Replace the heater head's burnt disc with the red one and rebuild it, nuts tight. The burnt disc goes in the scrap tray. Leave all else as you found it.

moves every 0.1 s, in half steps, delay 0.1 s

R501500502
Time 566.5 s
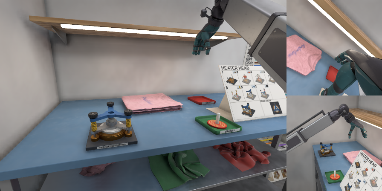C516 R577490427500600500481500598093t515490622i521603619m504605623r487605619l472601598e585453379

hold
Ri501500500r500493502l500498501
Ri502500500m501500500r500464501l501481507
Rm502500500r501442485l504457503
Rm502500500r503440464l509440482
Ri501500500r504463462l509453467
Rr503485473
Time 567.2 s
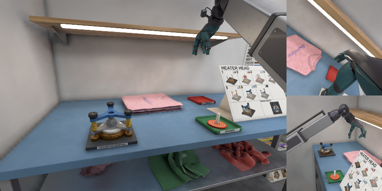C516 R577490427500600500482500598093t515490622i523603619m506605623r489546606l475557602e585453379

Rl502495488
Rr500499495l502499498
R495506498500502500500l501499498
R486512492500506500500
R474522482500512500500r500500498
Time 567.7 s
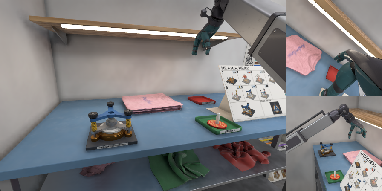C516 R576491426500600500482500598093t515490622i524603619m506605623r491532580l481533574e584453378

R460532475500516500500l501500498
R448540466500520500500
R438548462500526500500
R434552457500528500500
R432554458498528501500
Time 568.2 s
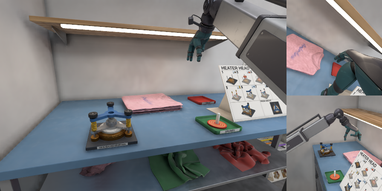C516 R565500418500600500499500600093t515490622i524603619m506605623r491532578l481532571e570462369

R440548461498524501500
R449542468499520498500
R461532477500516500500
R475522484498512501500
R488512492498506501500
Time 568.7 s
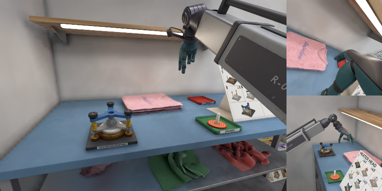C516 R549512408500600501521499598093t515490622i524603619m506605623r491532578l481532571e553474359

R495504498
hold
hold
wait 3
R501500504
hold
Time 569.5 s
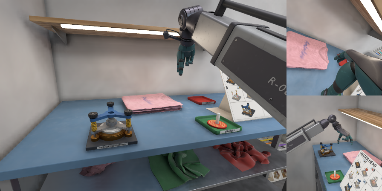C516 R548513407500600500523500597093t515490622i524603619m506605623r491532578l481532571e551475358

hold
hold
R503498501
R503490501e500490500
R501478502e500478500
R501466502e498466501
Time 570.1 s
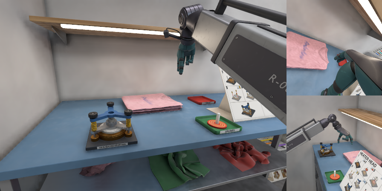C516 R548512407500600500523500597093t515490622i524603619m506605623r491532578l481532571e551474358

R501458502e498458501
R501448504e499448503
R501448502e501448502
R503452501e500452500
R503454501e500454500
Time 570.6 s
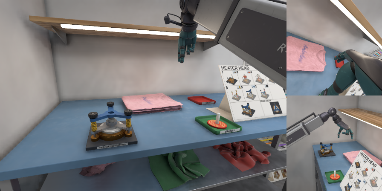C516 R548499407500600500523500597093t515490622i524603619m506605623r491532578l481532571e551462358

R501456502e500454500
R501456502e498456501
R501454502e498454501
R501454502e500454500
R501460502e500460500
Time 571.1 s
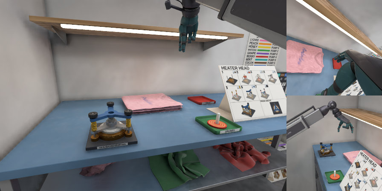C516 R548486407500600500523500597093t515490622i524603619m506605623r491532578l481532571e551449358

R503466503e500464500
R503464503e500462500
R501456502e500456500
R501458502e498458501
R501458502e500458500
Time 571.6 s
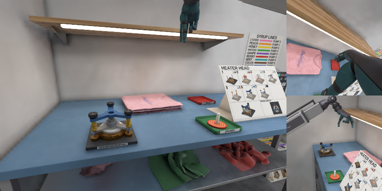C516 R548475407500600500523500597093t515490622i524603619m506605623r491532578l481532571e551438358

R503460501e500460500
R503462501e500462500
R501468502e500466500
R501478502
Re497490499
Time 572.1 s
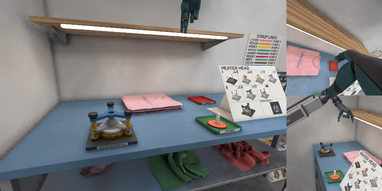C516 R548465407500600500523500597093t515490622i524603619m506605623r491532578l481532571e551427358

hold
hold
hold
hold
hold
B500493500
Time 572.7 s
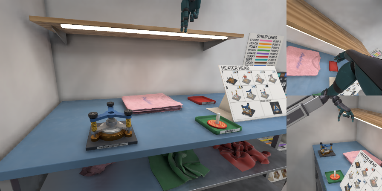C516 R548465407500600500523500597093t515490622i524603619m506605623r491532578l481532571e551426358

B500479500
B501464500
B501453500
B501449499
B501453499
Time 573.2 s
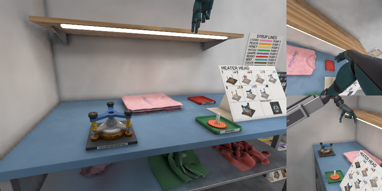C516 R565465411500600500523500597093t515490622i524603619m506605623r491532578l481532571e565426361

B501463500
B501477500
hold
hold
hold
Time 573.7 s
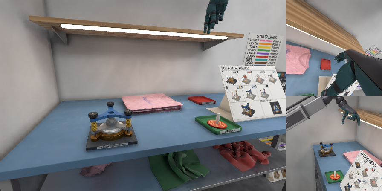C516 R578465414500600500523500597093t515490622i524603619m506605623r491532578l481532571e580426364

hold
hold
R503500503
hold
hold
R492508495500504500500t500503500i500498501m500497500
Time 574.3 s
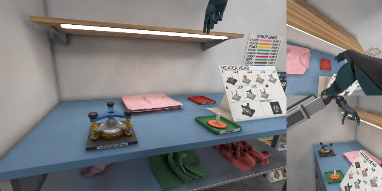C516 R578465413500600500523500597093t515490622i524603619m506605623r491532578l481532571e581426364

R478516487500508500500t500507500i500495502m500493500
R463528476500512500500t500510500i500492503m500491500
R448538466500518500500t500510500i500490503m500490500
R435546461500522500500t500510500i500490502m500489500
R427552455498524501500t500511500i500489501m500489500
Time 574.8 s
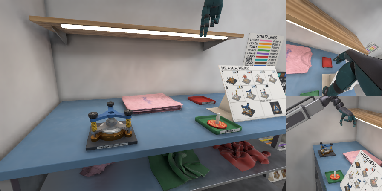C516 R570471408500600500533500595080t515500622i524595622m506596623r491532578l481532571e572431360

R425554452498526501500t500510500i500489501m500489500
R425554452500526500500t500508500i500494500m500495500
R426554454498526501500t500506500i500495500m500495500
R426554454498526501500t500504500i500497500m500496500
R426552454498524501500t500506499i499494500m500492499r500499498l501500499
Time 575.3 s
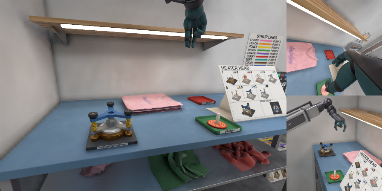C516 R549485395500600500554500584053t515514622i524581623m506582623r491532578l481532571e550443350

R426552454498524501500t500496500i500499500m500499500r500499500l501500500
R426554454498526501500t500498500
R426554454498526501500t500499500m500502500
R425552452498526501500
R425552452498526501500
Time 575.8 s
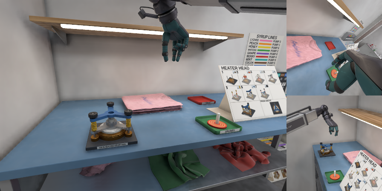C516 R529500381500600501573499568049t515515622i524579623m506579623r491531578l482532570e528455342

R426554454498524501500
R426554454499524503500
R424552454499526503500
R426552454498526501500
R430550457496524501500
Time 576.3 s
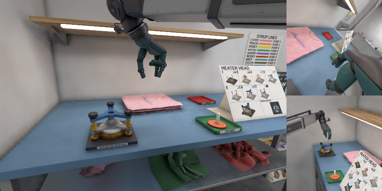C516 R508514367500600501587499549048t515516622i524579623m506579623r491531578l482532570e506467335

R435548459496522501500
R446548467498518501500
R461548477498514501500
R479546489499508503500
R492538497
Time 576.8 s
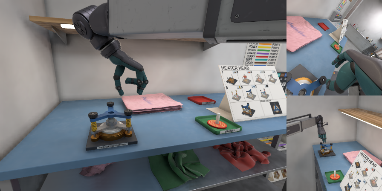C516 R492528356501600501595499531048t515516622i524579623m506579623r491531578l482532570e488479332

R500522500498500501500
R501508502
hold
hold
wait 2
R503508501500506500500
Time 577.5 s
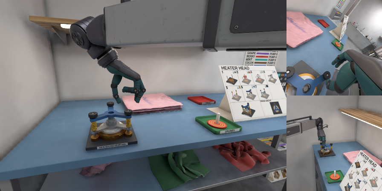C516 R491534356500600500595500530048t515516622i524579623m506579623r491531578l482532570e487483331

R504516500500512500500
R504520500498510501500
R504520500498506501500
R503512501501504502500
R501504502
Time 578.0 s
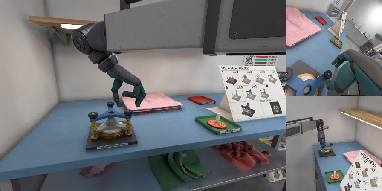C516 R491538355500600500597500523048t515516622i524579623m506579623r491531578l482532570e487486333

R501502502
hold
hold
hold
R503506501499502498500t500503500i500496500m500497500
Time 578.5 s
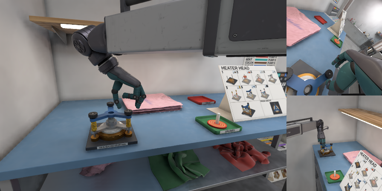C516 R491539355500600500597500523048t515516622i524579623m506579623r491531578l482532570e487487333

R502512499499506498500t500505500i500495500m500496500
R501516497500506500500i500495500m500496500
R501518497498506501500t500503500i500494500m500496500
R500516500t500503500i500494500m500496500
R501510502500502500500t500503500i500494500m500496500
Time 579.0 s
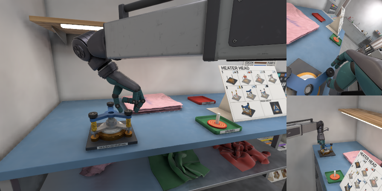C516 R491542354500600500598500518036t516521622i524572623m506573623r491531578l482532570e486490333

R501506502t499504500i500494500m500496500
R503504503t499504500i500494500m500496500
Rt500504500m500496500
R501500502t500504500i500499500m500496500
Rt500499500m500496500
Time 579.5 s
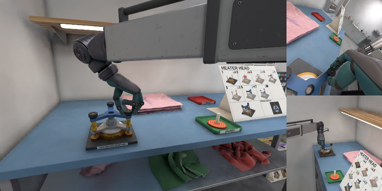C516 R491544354500600500598500518025t515526622i524565623m506567623r491531578l482532570e486492334

Rt500499500m500496500
Rm500496501
Rt501505499i499495499m500499499r500500499
Rt502515496i499490498m500495497r500499497l501500498
Rt502523492i498486497m500490495r500499496l502499496
R501500502500496500500t503525490i498484496m500488495r500499496
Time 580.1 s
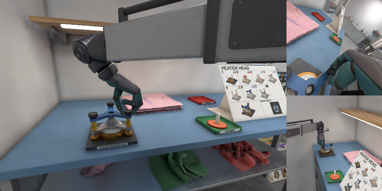C516 R491544354500600500598500518021t515528622i524565623m506563622r491531577l482532569e486492333

R503500503500478500500t503524491i497484496r500499496l502499496
R503500503501458502500t504521492i497485496r500499496l501499496
R501500504501440502500t503524491i497484496r500499496l501499496
R501500504500426500500t501522492i498485496m499492497r500499496l501500496
R500500506500412500500t499524491i498483496m499492497r500499496l501500496
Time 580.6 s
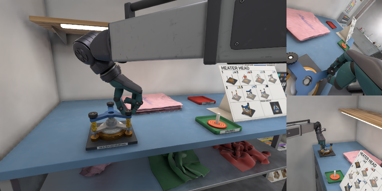C516 R492544354500600500586500551018t519529622i524564623m506560621r492529572l483530562e490492327

R498500507501400502500t496525491m500495498r500499496
R496500506501390502500t493525490r500499496l500500498
R494500507501392502500m500497498r500500496l500500498
R497500503501430502500t498524490m500493497
R501500502501474502500t504524491i497486496m500490496r500500497l500501499
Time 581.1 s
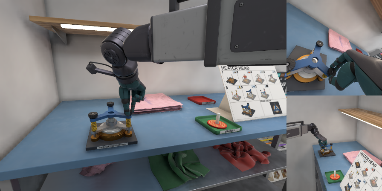C516 R491544355501600499513501599018t511529621i525563623m506562622r492528566l483530557e511491316

hold
hold
R500500500501456502500t505518494i498489498m500492497r500501499
R497500499498410501500t501506498i500496499m500497499r500501500
R499500498498394501500t500501500i501500500m499500500r500500501
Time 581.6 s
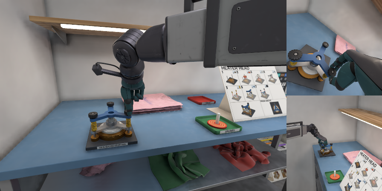C516 R491544355501600500485500599019t511529621i524563623m506563622r492528565l483531556e517491315

R500500500499396503500t499500500i500499500m500499500
R502500499499396503500t500501500
R502500499499396503500t505503500i499497500m501500500r499502509l499500510
R503500501499394503500t506510498i498494499m500496498r499503510l499501513
R503500501497392503500t505517495i498490498m500492497r500502504l500500507
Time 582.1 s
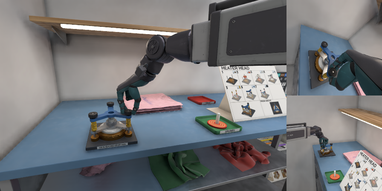C516 R491544355501600501410501543022t512528622i524564623m506565623r492529571l483531562e534491327

R503498501496392501500t503520493i498488497m500490496r500499496l501500498
R503498501496390501500r500499496
R503498501496390501500m500492497r500499496l501500496
R503498501496390500500t503519494r500499496l501500496
R504498500497390499500r500499496
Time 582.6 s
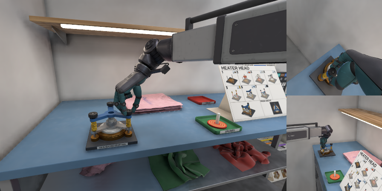C516 R491544355500600501416500446020t512529622i524563623m506564622r492529570l483531562e530491351

R505498502497390499500i498490498r500499496l501500497
R503498503497390497500t503519494r500500496l501500498
R503498503497394497500
R503498503497428497500t502516495i499491498m499493497r500500497l500500499
R503498501499470496500t502513496i499492499m500494498
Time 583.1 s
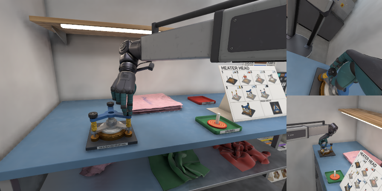C516 R491544355499600500498500400020t512529622i524563623m506564623r492528566l483531557e508491365

R503498501499494498500t502512496i499493498m500495498r500501497
Rt502511497i499494499
Rt502510497i499495499
hold
Rt502511497
Rt502513497i499494499
Rt501512497
R503498501500502500500t501505499i500498500m500498500r500500499
R503498501500504500500t500499500i500501500m500501500r500500501
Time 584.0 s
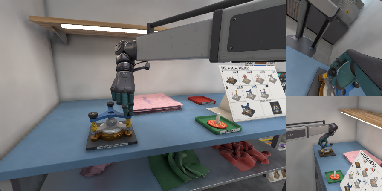C516 R491544355500600500505500400020t511529622i525563623m506564623r492529564l483531556e504492365

Rr499500500
Rt501499499i500501500r500500499
Rt501499500i500501500m500501500r500500499
R501500502500502500500t501498500i500502500m500502500
R501498502500536500500t501495500i500507500m500506500r500500503l500500502
R503496501500582500500t502496500i499507500m500505500l500500505
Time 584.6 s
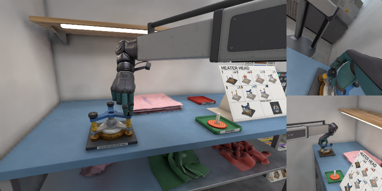C516 R491544355500600500502500400025t511526622i525565623m506567623r492529564l483531556e505491365

R503496501501606502500t503499500i499504500r499501509l500501510
R502498499499610503500i499501499l500500506
R503498501499612503500
R501498502501612502500t501501500r500501503l500500505
R501500502501612502500r500501503
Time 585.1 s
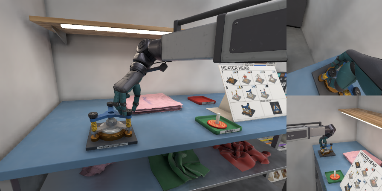C516 R491543355501600500423500436033t514523622i524571623m506572623r492530573l482531565e526491357

R501500502501612502500r500501503
R503500501501612502500r500501502l500501502
R502498499503612501500
R500498500503610501500l500501501
R499498503503606501500l500501501
